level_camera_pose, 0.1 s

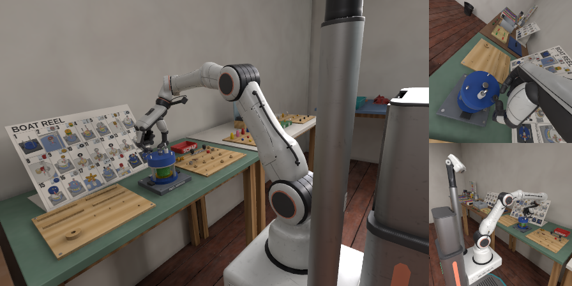R -277 310 924, 0 100 0, -77 0 -64, 11, tips 23 42 156, 25 86 156, 9 62 105, -14 57 94, -30 55 84. Base. Camera 426, -2 30 95, 100 8 0
R431578481500600500423500436011t500500500i500500500m500500500r500500500l500500500 B500500500

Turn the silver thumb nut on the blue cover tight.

R434577479500600500423500436010t502502499i499503501m499500499r500501500
